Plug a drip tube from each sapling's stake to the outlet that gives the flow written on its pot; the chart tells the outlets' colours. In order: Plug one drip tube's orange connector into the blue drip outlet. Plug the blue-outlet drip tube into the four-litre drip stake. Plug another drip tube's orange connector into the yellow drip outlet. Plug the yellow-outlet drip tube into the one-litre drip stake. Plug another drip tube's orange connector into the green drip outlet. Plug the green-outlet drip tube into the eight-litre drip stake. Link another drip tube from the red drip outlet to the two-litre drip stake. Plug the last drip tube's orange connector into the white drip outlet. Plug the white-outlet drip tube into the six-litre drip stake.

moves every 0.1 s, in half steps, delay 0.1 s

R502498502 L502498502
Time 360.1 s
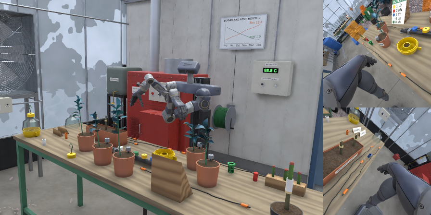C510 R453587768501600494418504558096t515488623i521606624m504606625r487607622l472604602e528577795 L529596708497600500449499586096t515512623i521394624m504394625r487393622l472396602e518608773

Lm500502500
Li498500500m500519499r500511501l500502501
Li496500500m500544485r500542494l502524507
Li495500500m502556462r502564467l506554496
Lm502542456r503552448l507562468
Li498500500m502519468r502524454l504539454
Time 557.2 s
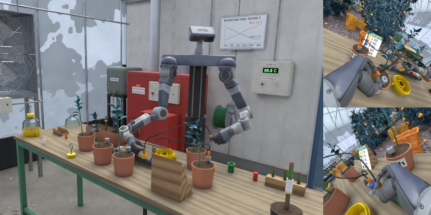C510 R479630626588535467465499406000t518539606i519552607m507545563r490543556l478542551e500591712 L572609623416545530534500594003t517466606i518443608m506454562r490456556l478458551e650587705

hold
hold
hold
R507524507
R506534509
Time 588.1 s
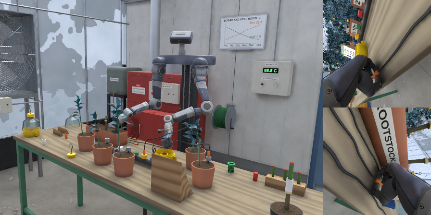C510 R397654781455584530443500418001t518535605i520558607m507543568r490540561l479540555e490595839 L520654694544584468559501581000t518464605i518442607m506457568r490460561l479460555e588584737

Rt503518489i503482487m500500497r500500497l500501498
Rt502514492i503485490m500500497r500501497l500501498 Lm500500497r500499497l500499498
Rt502512494i503486492m500500497l500501498 Lt503479488i505521486m500500497l500499498
R500496502t501512494m500501498l500501498 L502498502t503478486i505523484r500499498l500499498
R500492502t500509496i502489494m500501498r500501498 L502494502m500499498r500499498l500499498
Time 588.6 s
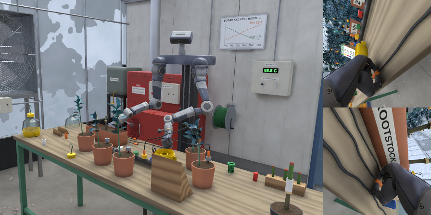C510 R398654781455584531443500418001t518535605i518558607m507544564r490541557l478541552e490595839 L520654695544584468559500581000t518464605i518442607m506456564r490459557l478459552e588584737

R500486500t500507497i502491495l500501499 L502486502t503479487i505522484
R502480500m500501499r499501499 L502478502t502482490i504519487m500499498
R504472503497500495500t501508496r499502500 L504474503503500505500t502487493i503515490m500499498r499499498l500499498
R503470505494500491500 L505470503506500509500t501491496i502511494
R507462506491500486500 L505462507509500514500r499498499l500500499
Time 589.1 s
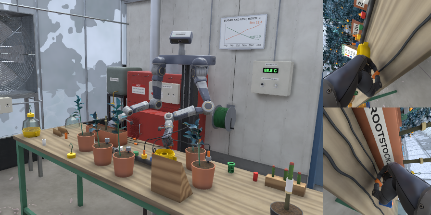C510 R398649781458586529443500418002t518535605i519558607m507545562r490543556l478542551e491595839 L520648695541586470559500581002t518465605i519442608m506455561r490458555l478457550e591583738

R514452503486500481500 L504454511514500519500i502511493m500500501l500500501e539488498
R521442498482500476500 L501444515518500524500e543484499
R527436495481500472500 L499436516519500526500t501489495i502512493r500500501
R532430494481500472500t501509496i502490494 L499432516521500529500t501490495
R532430492481500472500t501512494i502487492 L499430514521500529500l501501500
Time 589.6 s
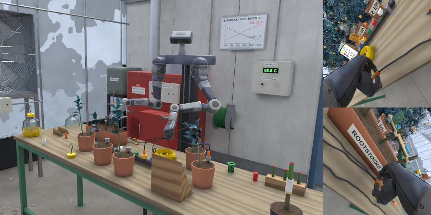C510 R405633780479597514443500418002t518535605i519558607m507545562r490543556l478542551e491595839 L519633699520597486559500581002t517465606i518442608m506455562r490457556l477457551e603580739

R532432492482500470500t502514492i503485490 L499430514519500528500t501489495
R530432492480500469500t502517491i502483488 L501432515519500528500t501490495
R531432488480500469500t503519489i501481486 L500434512521500529500
R533434486482500470500t503521487i504479484 L496434511521500527500e527484499
R534436484482500470500 L491436513521500529500e523484498
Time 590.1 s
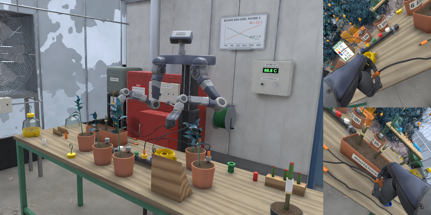C510 R415615775507600495443500418002t518535605i519558607m507545562r490543556l478542551e485594836 L518615703493600505559500581002t517465606i518442608m506455562r490457556l478458551e613576741

R534438482480500469500t503524485i505477483 L489438512521500529500
R535440480479500471500t503523487i505477484 L487440514521500529500
R533442476481500472500i505478484 L481442513521500529500
R532446472482500470500t502520489i504480486r500500499 L477446512521500529500
R530450471480500469500t502516492i504483489m500500499r500501498l500501499 L473450513521500529500
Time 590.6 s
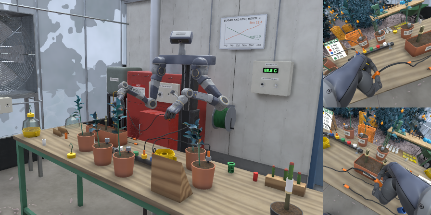C510 R425598768533591477443500418001t518535606i518557608m507545562r490543556l478542551e479593832 L512598707467591524559500581002t517465606i518442608m506455562r490457556l478458551e616575742

R526456473481500474500t501511495i503487492 L469456510519500526500
R524464474484500476500t501510495i503488492 L469464510516500524500
R517472477487500481500r500500501l501499501 L474474509513500519500
R512480482489500484500 L478480506511500515500
R508488491 L487488504506500509500
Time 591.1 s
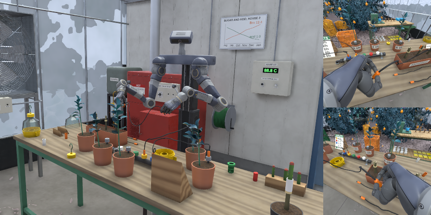C510 R431589760551578465443500418002t518534606i518557608m507545561r490544556l478542550e476591829 L503589709450578537559500581002t517465606i518442608m506455562r490457556l478458551e612577742

hold
R502498500498500500500m500500501
hold
hold
hold
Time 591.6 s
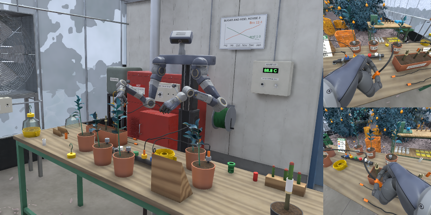C510 R431588760552577464443500418002t518534606i518557608m507545562r490544556l478542551e476591829 L503588709448577537559500581002t517465606i518442608m506455562r490457556l478458551e612577742

hold
hold
hold
hold
hold
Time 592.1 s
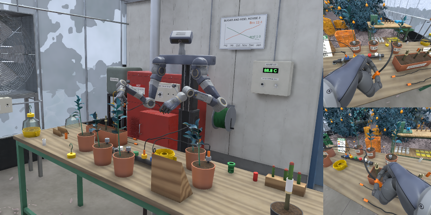C510 R431588760552577464443500418002t518534606i518557608m507545562r490544556l478542551e476591829 L503588709448577537559500581002t517465606i518442608m506455562r490457556l478458551e612577742

hold
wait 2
L501498504
R502498502e493506496 Le503500486
Re487514493 L502498502e502506480
R502496502e484520491 Lt501491496i502512492e498514479
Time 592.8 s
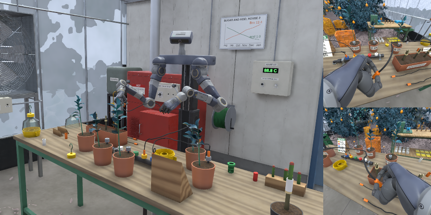C510 R432588760552577464443500418002t518534606i518557608m507545562r490544556l478542551e475593828 L503588709449577537559500581002t517465606i518442608m506455562r490457556l478458551e613578741

Re482522488 L500496502e496518479
Re480524488 Le497518475
Re477526485 Le497520473
Re477526485 Le497520473
Re477526485 Le497518473
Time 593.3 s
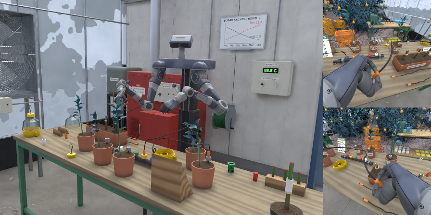C510 R431588760552577464443500418002t518534606i518557608m507545562r490544556l478542551e470600825 L503588709448577537559500581002t517465606i518442608m506455562r490457556l478458551e612584734

Re478522485 Le497516475
R502500502e480520488 L502500502e496514479
R500500502e484514491 Le497512483
Re489510492
hold
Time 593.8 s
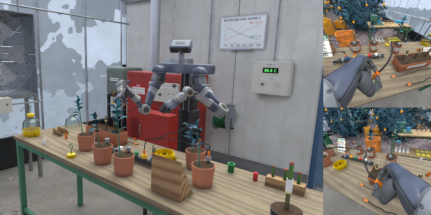C510 R431588759552577464443500418002t518534606i518557608m507545562r490544556l478542551e466606822 L503588709449577537559500581002t517465606i518442608m506455562r490457556l478458551e612587729

hold
hold
hold
hold
B505500506
R502500502 B514500518
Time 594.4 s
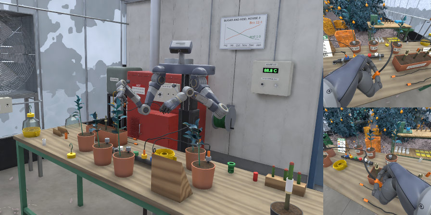C510 R431588759552577464443500418002t518534606i518557608m507545562r490544556l478542551e465606821 L503588709448577537559500581002t517465606i518442607m506455562r490457556l478458551e612587729

B525500532
B535501544
R497504493502498500500 B543501553
B548502560
Rt500510496 B551502565
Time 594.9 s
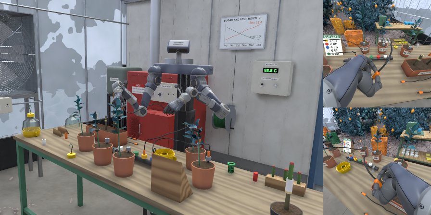C510 R432588728557577473457500410002t518534606i518557608m507545562r490544556l478542551e455605790 L511588689443577529545500589002t517465606i518442607m506455562r490457556l478458551e616587725

B552503567
B550503565
B547502560
B541501553
B533501543
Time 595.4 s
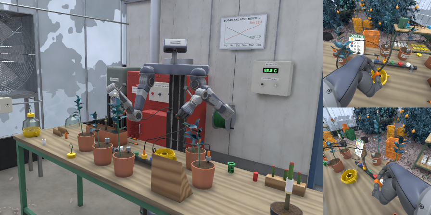C510 R444588679562577488481500402002t517534606i519557608m507545562r490544556l478542551e451606747 L530588661438577514522500597002t517465606i518442607m506455562r490457556l478458551e623587722

B524501531
B514500518
hold
hold
hold
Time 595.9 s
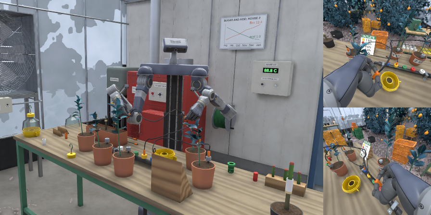C510 R451588664563578493489500401002t517534606i519557608m507545562r490544556l478542551e452606736 L538588653437577509514500599002t517466606i518442607m506455562r490457556l478458551e625588722

hold
hold
hold
hold
hold
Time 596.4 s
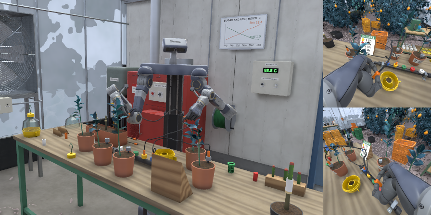C510 R451588664563577493488500401002t517534606i519557608m507545562r490544556l478542551e452606736 L537588653437577509514500599002t517466606i518442607m506455562r490457556l478458551e625587721

hold
hold
hold
hold
R495494485500502498500 L486508499500498502500
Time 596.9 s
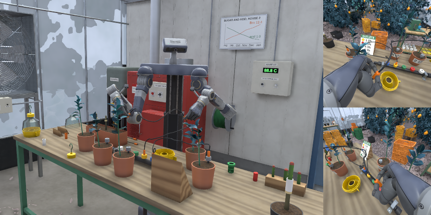C510 R451588665563577493488500401002t517534606i519557608m507545562r490544556l478542551e452606736 L537588653437577509514500599002t517466606i518442607m506455562r490457556l478458551e625587722

R488486467498504498500 L472518498499496504500
R481480453497506495500 L456528495499492506500t501491497i503512491
R474474446498508491500 L445536491498488508500
R465464442498510489500 L433544490498484512500
R454456444496512489500 L424550491497482516500
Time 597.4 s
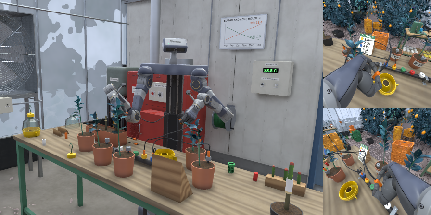C510 R446583653566574489483500401002t517534606i519557608m507545562r490544556l478542551e448599727 L526595651433574504507501600003t518466606i518443607m506455562r490457556l478458551e615597722

R447452450495514487500 L420552490497480516500t501487494i503514490e427552516
R444452456495516487500t502514494i504485489 L420552490499480516500t501484492i503516489
R439452459495516487500t501513494 L420552490498478518500t502482490i504518487
R436452463496514487500t502513494 L423552488496478518500t502479489i504520485
R436454463496514487500t501511496i503487491 L423554488497478516500t502477487i504521483
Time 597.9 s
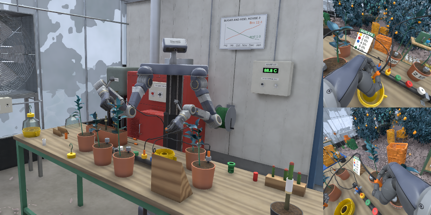C510 R430570639573565477471499404002t517534606i518557608m507545562r490544556l478542551e439587718 L504610647422562489488502599002t518466606i519443607m506455562r490457556l478458551e593610729

R434456462494514489500 L423554488497478516500t503477486i505522481
R438456465496514489500t501512495i503486490 L427552489497480516500
R443458468498512489500t502515493i504484489 L431548488497482514500e461500472
R455464470497508493500t502518491i504482487 L441538490498486512500e469494463
R464468476496506497500t502515493i503484489 L453530490498488510500
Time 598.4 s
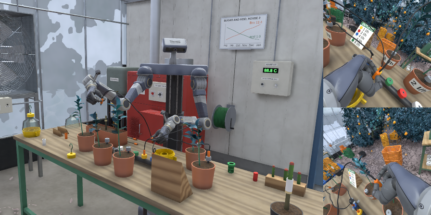C510 R413558628576555467460500408002t517534606i518557608m507545562r490544556l478542551e431572712 L482624644418551474471501596002t518465606i519443607m506455562r490457556l478458551e579612726

R475474485t501511495i503488491r500500499 L467522493499490506500t502479488i505521483
R484480491500502500500t501510496 L476514495499494504500t501483491i504518486m500500499r500499499l500499500
R495488497 L490504498t500487494i503515489m500499498r500499498l500499499
Lt500491497i503512492m500500499r500499499
L504498501
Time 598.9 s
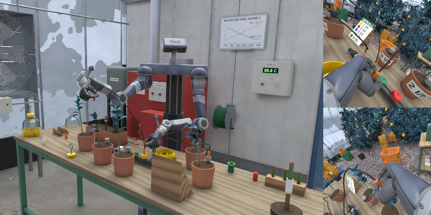C510 R407554624576554465458500409002t517534607i518557608m507545562r490543555l478542551e428566711 L475628642417547469465500594002t518465606i519442607m506454561r490456555l478457550e575611723

Lm500500501r500500501l501501501
hold
hold
hold
L504498501
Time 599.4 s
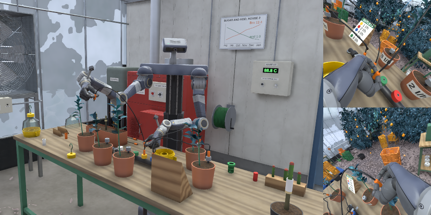C510 R407554624576554465458500409002t517534607i518557607m507545562r490543555l478542551e428566711 L475628642417547469465500594003t518466607i519443607m506454562r490456556l478458551e575611723

Lt500489495m500501501
hold
hold
L489500496
L471500490498500500500
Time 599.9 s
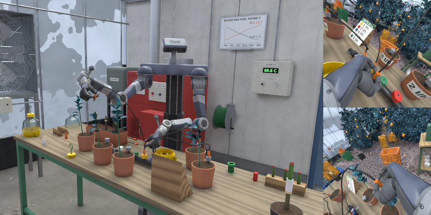C510 R407554624576554465458500409002t517534607i519557607m507545562r490543555l478542551e428566711 L475628642417547469465500594002t518466607i519443607m506455563r490456556l478458551e574611721

R504498501 L458500483494500499500
L453502482494500499500
L458504485494500499500
L467506489494500499500
L483506494
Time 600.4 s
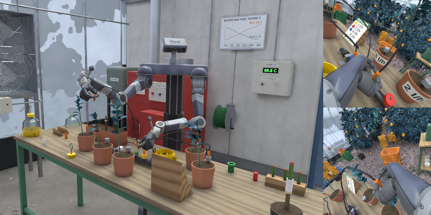C510 R407554624576554465458500409002t517534607i519557607m507545562r490543555l478542551e428566711 L463630637418547467466505594002t518466607i519443607m506455563r490456556l478458551e566606712

L492506498498500500500
hold
Rt502512495i503488492
hold
hold
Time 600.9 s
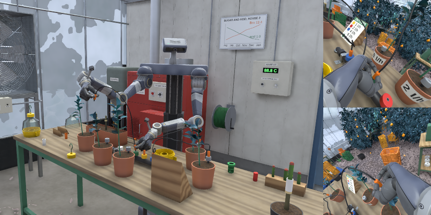C510 R407554624576554465458500409002t518534607i518557607m507545562r490543555l478542551e428566711 L461631636418547467466506594002t518466607i519443607m506455563r490456556l478458551e564606711

L504500503
L504502503
L504506501
L504508501
L504506503
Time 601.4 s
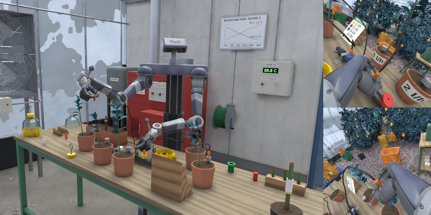C510 R407554624576554465458500409002t518534607i519557607m507545562r490543555l478542551e428566711 L461632636418547467466506594002t518466607i519443607m506455563r490456556l478458551e564606711

L505506505
L507510504t500489494i502511493
L507514504t500488493i502512492
L507514504t500485492i503515490
L507512504t501483491i503517488
